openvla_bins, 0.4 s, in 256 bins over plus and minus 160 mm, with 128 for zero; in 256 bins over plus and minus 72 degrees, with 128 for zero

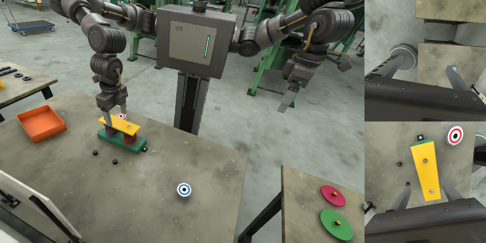R -259 -19 691, -10 75 65, 39 -57 72, 76. L 324 -69 551, -10 75 65, -54 51 -67, 110. Base. Camera 612, 10 -75 -65

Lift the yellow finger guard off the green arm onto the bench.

127 132 136 128 128 128 177 128 128 128 128 128 128 255 128 128 128
